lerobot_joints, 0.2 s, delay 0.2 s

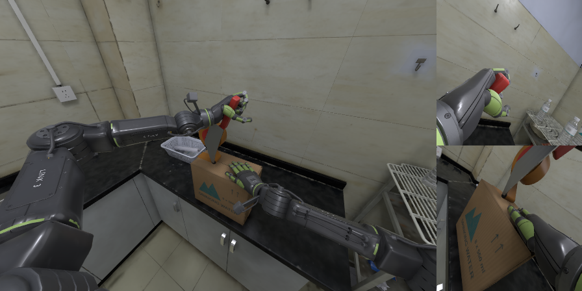R joints 70 19 -89 100 17 -45 63, 515 117 974, 33 30 -90, 66 60 44, 28, tips 58 102 76, 26 140 100, 5 151 105, -17 142 100, -41 125 83. L joints 103 58 -102 100 -108 -11 -91, 579 116 1283, 18 -97 -15, -90 -10 -43, 9, tips -5 -25 121, 24 -58 83, 5 -40 67, -10 -35 63, -20 -34 61. Torso joints 467. Base. Head 23 34. Camera 103 36 1456, 77 32 -56, 39 -92 0
{"right_j1.pos": 70.0, "right_j2.pos": 18.9, "right_j3.pos": -89.1, "right_j4.pos": 99.9, "right_j5.pos": 17.4, "right_j6.pos": -44.5, "right_j7.pos": 63.4, "right_grip.pos": 29, "right_thumb_x.pos": 57.7, "right_thumb_y.pos": 102.2, "right_thumb_z.pos": 75.9, "right_index_x.pos": 26.2, "right_index_y.pos": 140.0, "right_index_z.pos": 100.0, "right_middle_x.pos": 5.2, "right_middle_y.pos": 150.9, "right_middle_z.pos": 105.0, "right_ring_x.pos": -16.8, "right_ring_y.pos": 142.2, "right_ring_z.pos": 100.2, "right_little_x.pos": -40.5, "right_little_y.pos": 124.9, "right_little_z.pos": 82.8, "left_j1.pos": 103.5, "left_j2.pos": 57.6, "left_j3.pos": -102.4, "left_j4.pos": 100.1, "left_j5.pos": -107.9, "left_j6.pos": -11.1, "left_j7.pos": -91.3, "left_grip.pos": 9, "left_thumb_x.pos": -5.1, "left_thumb_y.pos": -25.1, "left_thumb_z.pos": 121.0, "left_index_x.pos": 24.0, "left_index_y.pos": -58.1, "left_index_z.pos": 82.8, "left_middle_x.pos": 5.0, "left_middle_y.pos": -40.2, "left_middle_z.pos": 66.9, "left_ring_x.pos": -9.5, "left_ring_y.pos": -34.7, "left_ring_z.pos": 63.1, "left_little_x.pos": -20.3, "left_little_y.pos": -33.8, "left_little_z.pos": 61.1, "t1.pos": 467.5, "forward.pos": 0.0, "left.pos": 0.0, "turn_left.pos": 0.0, "pan.pos": 23.0, "tilt.pos": 33.6}

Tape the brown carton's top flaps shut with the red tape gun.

{"right_j1.pos": 71.2, "right_j2.pos": 24.2, "right_j3.pos": -89.7, "right_j4.pos": 110.5, "right_j5.pos": 19.0, "right_j6.pos": -48.9, "right_j7.pos": 64.3, "right_grip.pos": 26, "right_thumb_x.pos": 55.6, "right_thumb_y.pos": 104.3, "right_thumb_z.pos": 75.0, "right_index_x.pos": 25.9, "right_index_y.pos": 139.7, "right_index_z.pos": 100.9, "right_middle_x.pos": 4.8, "right_middle_y.pos": 150.3, "right_middle_z.pos": 105.7, "right_ring_x.pos": -18.0, "right_ring_y.pos": 144.5, "right_ring_z.pos": 98.1, "right_little_x.pos": -40.7, "right_little_y.pos": 125.4, "right_little_z.pos": 82.2, "left_j1.pos": 100.9, "left_j2.pos": 57.8, "left_j3.pos": -100.7, "left_j4.pos": 100.2, "left_j5.pos": -105.5, "left_j6.pos": -11.9, "left_j7.pos": -92.9, "left_grip.pos": 9, "left_thumb_x.pos": -5.8, "left_thumb_y.pos": -27.6, "left_thumb_z.pos": 120.5, "left_index_x.pos": 25.3, "left_index_y.pos": -61.1, "left_index_z.pos": 81.5, "left_middle_x.pos": 5.6, "left_middle_y.pos": -41.6, "left_middle_z.pos": 57.9, "left_ring_x.pos": -10.6, "left_ring_y.pos": -36.8, "left_ring_z.pos": 56.6, "left_little_x.pos": -19.4, "left_little_y.pos": -34.5, "left_little_z.pos": 57.5, "t1.pos": 466.4, "forward.pos": 0.0, "left.pos": 0.0, "turn_left.pos": 0.0, "pan.pos": 22.9, "tilt.pos": 33.6}
